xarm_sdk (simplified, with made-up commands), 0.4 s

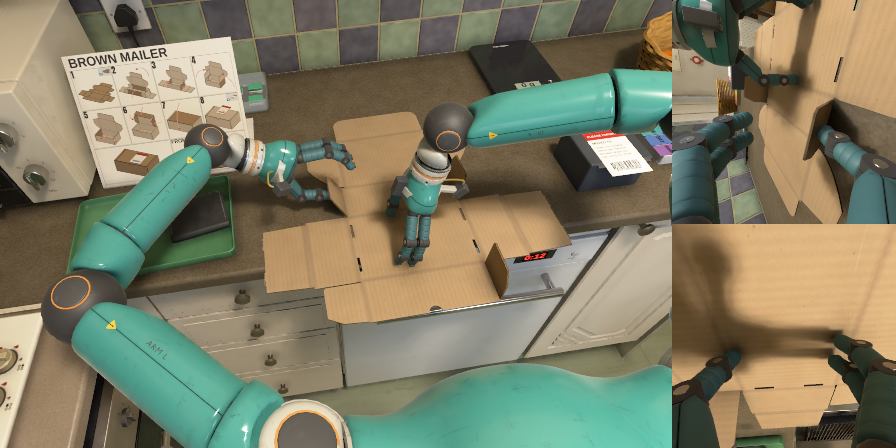R 455 36 966, -3 26 -97, -100 -3 2, 96, tips 0 -55 146, 12 60 147, -12 56 147. L 555 133 1025, 1 -87 -49, -9 49 -87, 67, tips 0 43 145, 12 -41 146, -12 -41 146. Base. Camera -15 184 1617, 62 -5 -79, -14 -99 -5
right.set_servo_cartesian([455.2, 36.0, 965.8, 178.5, 15.1, -88.9])
right.set_gripper_position(648)
right.move_thumb(0.0, -55.3, 145.7)
right.move_index(11.5, 60.0, 146.8)
right.move_middle(-11.5, 55.7, 146.8)
left.set_servo_cartesian([555.5, 133.5, 1025.1, -119.4, -4.0, -176.8])
left.set_gripper_position(451)
left.move_thumb(0.0, 43.5, 145.4)
left.move_index(11.5, -40.6, 146.2)
left.move_middle(-11.5, -40.6, 146.3)
base.move(0.0, 0.0, 0.0)

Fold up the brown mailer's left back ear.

right.set_servo_cartesian([453.7, 35.2, 955.9, 177.5, 15.0, -89.0])
right.set_gripper_position(632)
right.move_thumb(0.0, -54.0, 146.6)
right.move_index(11.5, 58.8, 146.8)
right.move_middle(-11.5, 55.7, 146.7)
left.set_servo_cartesian([562.1, 66.2, 1014.1, -128.1, -11.0, -170.7])
left.set_gripper_position(431)
left.move_thumb(0.0, 40.6, 145.4)
left.move_index(11.5, -40.9, 146.2)
left.move_middle(-11.5, -40.9, 146.3)
